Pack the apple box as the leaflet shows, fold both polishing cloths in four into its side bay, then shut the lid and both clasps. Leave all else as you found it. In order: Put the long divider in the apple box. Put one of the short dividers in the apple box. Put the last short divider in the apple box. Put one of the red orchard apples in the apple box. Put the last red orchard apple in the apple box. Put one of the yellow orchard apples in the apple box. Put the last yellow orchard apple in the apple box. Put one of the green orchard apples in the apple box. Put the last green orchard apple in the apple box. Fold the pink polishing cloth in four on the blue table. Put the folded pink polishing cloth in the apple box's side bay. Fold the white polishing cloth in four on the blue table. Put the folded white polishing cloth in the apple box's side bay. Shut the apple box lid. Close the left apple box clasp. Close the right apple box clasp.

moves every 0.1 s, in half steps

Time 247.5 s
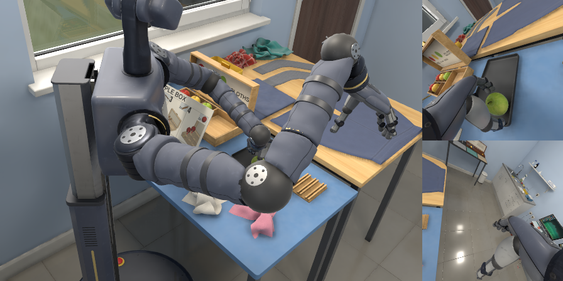C537 R596629448500600500600500509096t515488623i521606624m504606625r487607622l472604602e534622388 L565752563500600500484500401068t515494624i524412625m506412625r490460566l478461560e513688600

L500500500t500494500i500505500m500504500
Lt500487500i500513500m500512500
Lt500487500i500513500m500512500
Lt500499500i500501500m500501500
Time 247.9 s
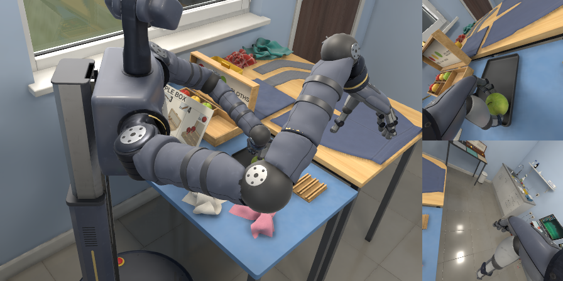C537 R596629448500600500600500509096t515488623i521606624m504606625r487607622l472604602e534622388 L565752563500600500484500401049t515486624i524422625m506421626r490460566l478461560e513688600

Lt500496500i499500500m500499500r500500499l501500499
Lt500491499i499502500m500502499r500500497l501500497
Lt500489499i499505500m500505499
Lr500500497l501500497
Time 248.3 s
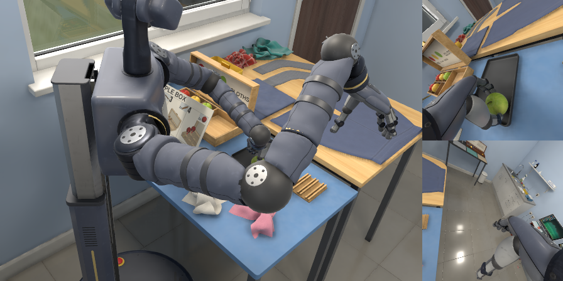C537 R596629448500600500600500509096t515488623i521606624m504606625r487607622l472604602e534622388 L565752563500600500484500401048t515484624i523421626m506420625r490460563l479461557e513688600

Lt501489499i500508499m500507499r500500497
Ll500500498
Lr500500497l500500498
Ll500500498
Lt501488498r500499497l500499498
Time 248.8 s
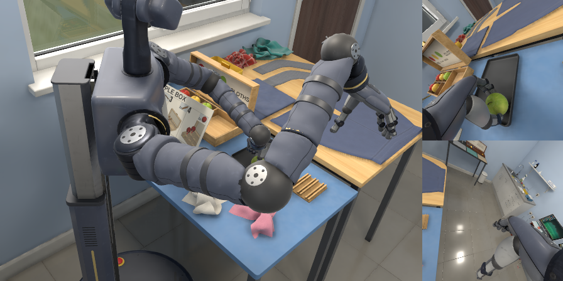C537 R596629448500600500600500509096t515488623i521606624m504606625r487607622l472604602e534622388 L565752563500600500484500401048t515484624i524422625m506421625r491460559l479461554e513688600

L500498500
L500486500
L500472500r499499499l500499498
L501464502e505482509
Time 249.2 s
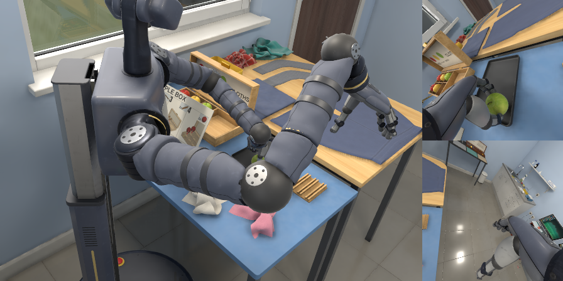C537 R596629448500600500600500509096t515488623i521606624m504606625r487607622l472604602e534622388 L565750563500600500484500401047t515484624i524422625m506421625r491459557l479460552e513687601

L499462504e506480511
L496456508r500498499
L496452514
L493452522e496466525
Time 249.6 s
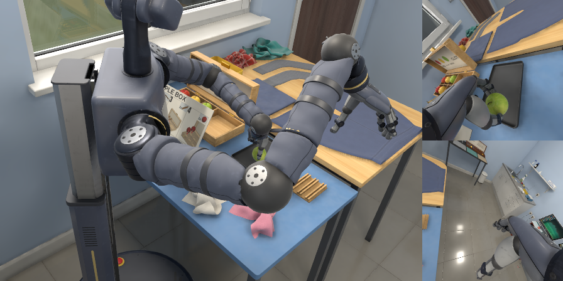C537 R596629448500600500600500509096t515488623i521606624m504606625r487607622l472604602e534622388 L565741565500600500484500401047t515484624i524422625m506421625r490458556l478459551e513683604

L486458532e491456535
L473470550e471460546
L462482562e451470553
L456488570e440472552
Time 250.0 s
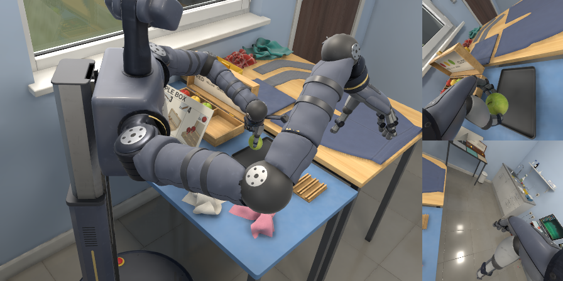C537 R596629448500600500600500509096t515488623i521606624m504606625r487607622l472604602e534622388 L560733575500600500484500401047t515484624i524422625m506421625r490457556l478459551e507675613

L456492574e433470552
L456492574e430466549
L454490575
L453490573
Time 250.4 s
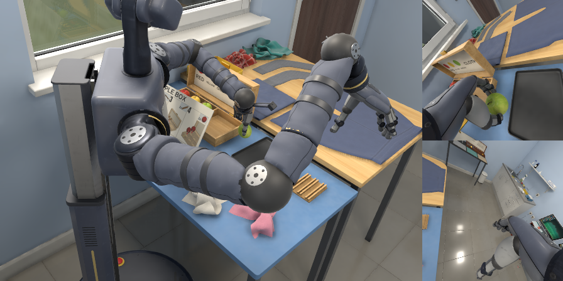C537 R596629448500600500600500509096t515488623i521606624m504606625r487607622l472604602e534622388 L550731591500600500484500401047t515484624i524422625m506421625r490457556l478459551e492667624

L453492571
L448494569
L442496566
L439498563
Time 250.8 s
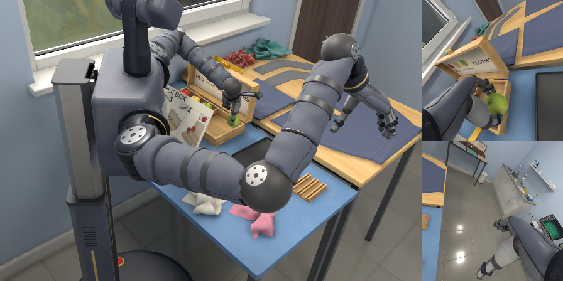C537 R596629448500600500600500509096t515488623i521606624m504606625r487607622l472604602e534622388 L539730606500600500484500401047t515484624i524422625m506421625r490457556l478459551e475659630

L439498561
L436498560
L436498560
L437498562
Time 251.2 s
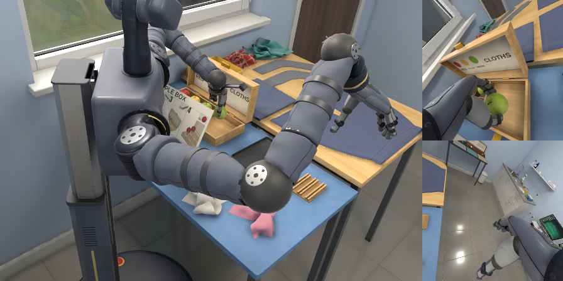C537 R596629448500600500600500509096t515488623i521606624m504606625r487607622l472604602e534622388 L525730620500600500484500401047t515484624i524422625m506421625r490457556l478459551e458648632

L438498559
L439498557
L440502552
L444508545
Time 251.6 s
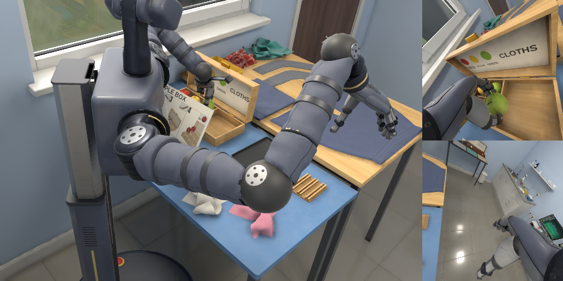C537 R596629448500600500600500509096t515488623i521606624m504606625r487607622l472604602e534622388 L512730632500600500484500401047t515484624i524422625m506421625r490457556l478459551e445636630

L448516535
L452520527
L455520524
L462524519
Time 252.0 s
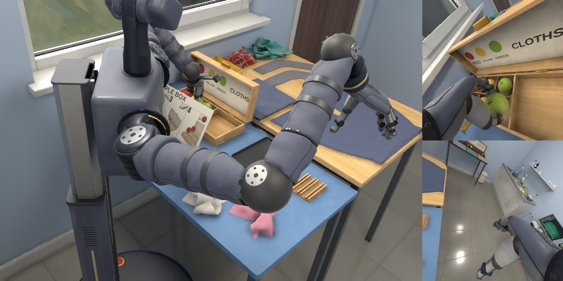C537 R596629448500600500600500509096t515488623i521606624m504606625r487607622l472604602e534622388 L503733638500600500484500401047t515484624i524422625m506421625r490457556l478459551e440630627

L471528514
L484532508t502488498i499507499l500499500
L492534503
L496534499
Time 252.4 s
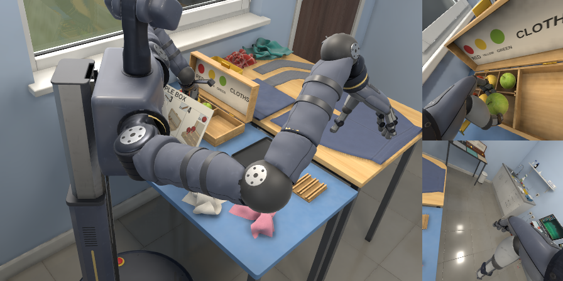C537 R596629448500600500600500509096t515488623i521606624m504606625r487607622l472604602e534622388 L498740641500600500484500401047t516484624i524422625m506421625r490457556l478458551e442632628

L496532499
L497520499
hold
hold
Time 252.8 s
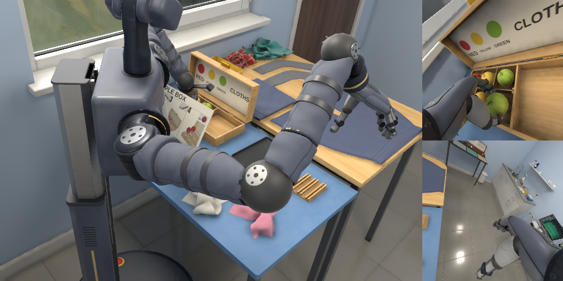C537 R596629448500600500600500509096t515488623i521606624m504606625r487607622l472604602e534622388 L497745641500600500484500401047t516484624i524422625m506422625r490457556l478458551e444635629

hold
L500502500
L500506500
L500508500
L502508499
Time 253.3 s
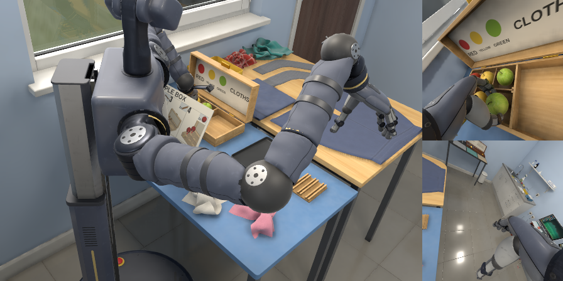C537 R596629448500600500600500509096t515488623i521606624m504606625r487607622l472604602e534622388 L497746641500600500484500401047t516484624i524422625m506422625r490457556l478458551e445635629

L499508498
L500510500
L500510500t500488498m500505499
L500508500
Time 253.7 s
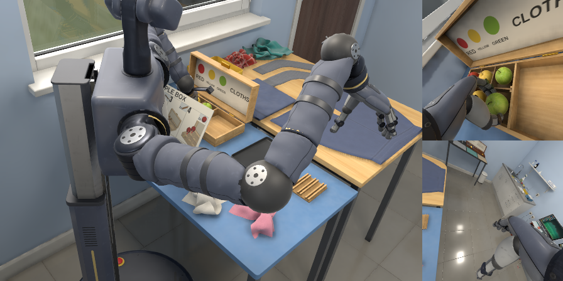C537 R596629448500600500600500509096t515488623i521606624m504606625r487607622l472604602e534622388 L497749641500600500484500401047t516484624i524422625m506422625r490457556l478458551e446637630

L500508500
L500508500
L499506498
hold
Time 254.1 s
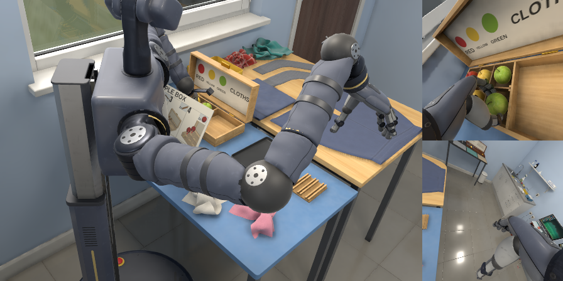C537 R596629448500600500600500509096t515488623i521606624m504606625r487607622l472604602e534622388 L497750641500600500484500401047t516484624i524422625m506422625r490457556l478458551e447638630

L500500500
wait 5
Lt500493500i500504500m500503500
Lt500499500i500501500m500501500
Lt500501500i500499500m500499500
Lt500502500i500497500m500497500
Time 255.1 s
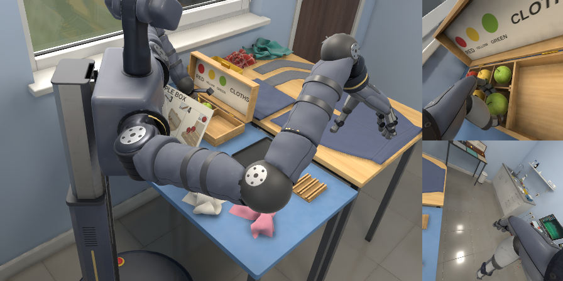C537 R596629448500600500600500509096t515488623i521606624m504606625r487607622l472604602e534622388 L497750641500600500484500401051t516486624i524421625m506420626r490457556l478458551e447638630

Lt500502500i500497500m500497500
Lt500502500
Lr500501501l500501501
Lr500500503
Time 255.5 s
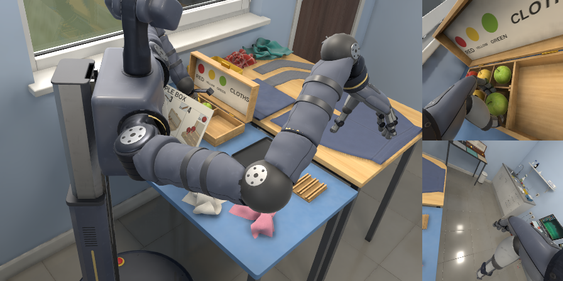C537 R596629448500600500600500509096t515488623i521606624m504606625r487607622l472604602e534622388 L497750641500600500484500401055t516488624i524419625m507418626r490457556l478458551e447638630

Lr500500503l500501501
Lr500500503l500500501
Ll501500501
Lr500501501l501500501
Lr500501501l500500502
hold
Lr500501501
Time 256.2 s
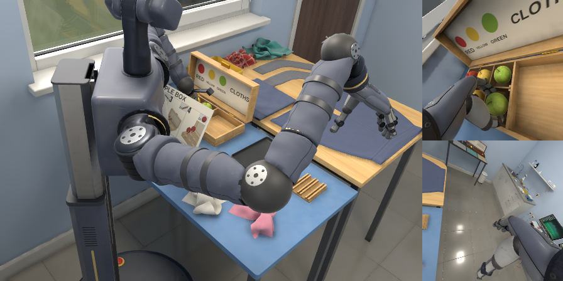C537 R596629448500600500600500509096t515488623i521606624m504606625r487607622l472604602e534622388 L497750641500600500484500401055t516488624i524419625m507418626r490458561l478459554e447638630

L498496501
L497486499l501501501
L499476498r500500501l501501502
L502472499r500500502l501501503
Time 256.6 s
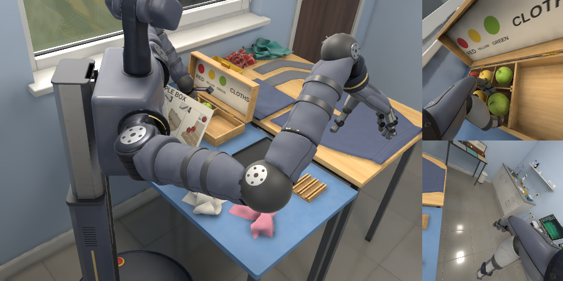C537 R596629448500600500600500509096t515488623i521606624m504606625r487607622l472604602e534622388 L497748640500600500484500401055t516488624i524419625m507418626r490459561l478460555e446636630

L503470501l501501503
L502466499r500500502
L504460499r500500502l500500502
L504456501r500500502l500500502
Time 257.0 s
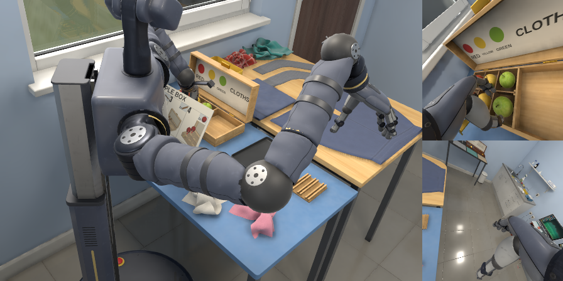C537 R596629448500600500600500509096t515488623i521606624m504606625r487607622l472604602e534622388 L498740640500600500484500401055t516488624i524419625m507418626r490459564l479461558e442632628

L503462501
L502480499r500501501
hold
hold
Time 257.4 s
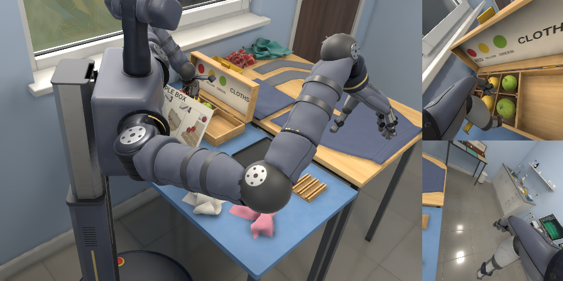C537 R596629448500600500600500509096t515488623i521606624m504606625r487607622l472604602e534622388 L498735640500600500484500401055t516488624i524419625m507418626r490460566l479461560e440629627

hold
hold
L523472481t499495500i500505500m500505500
L547446465
